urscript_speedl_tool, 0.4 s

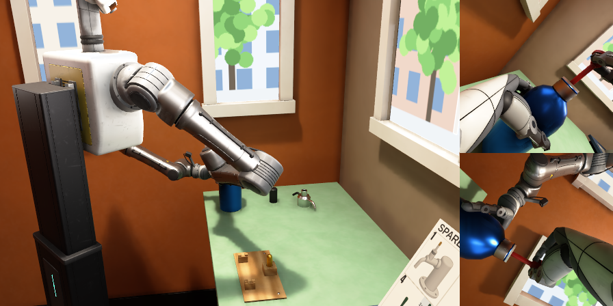R -24 518 1646, 66 7 75, -75 -4 66, 5, tips 16 35 133, 17 65 135, 7 49 68, -11 46 60. L -20 670 1652, 63 17 -76, -77 0 -64, 89, tips 10 4 135, 25 -101 135, 7 -102 135, -11 -103 131. Base. Camera 1564, -1 32 95, 100 3 0

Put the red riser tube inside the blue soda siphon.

speedl(in_tool([0.074, -0.003, 0.004, 0.00, 0.00, 0.00]), a=5) # right
rq_move(255) # right
set_thumb([0.000, 0.000, 0.000]) # right
set_index([0.000, 0.000, 0.000]) # right
set_middle([0.000, 0.000, 0.000]) # right
set_ring([0.000, 0.000, 0.000]) # right
speedl(in_tool([0.000, 0.000, 0.000, 0.00, 0.00, 0.00]), a=5) # left
rq_move(73) # left
set_thumb([0.000, 0.003, 0.000]) # left
set_index([0.000, 0.000, 0.000]) # left
set_middle([0.000, 0.000, 0.000]) # left
set_ring([0.000, 0.000, 0.000]) # left
set_base([0.000, 0.000, 0.000])
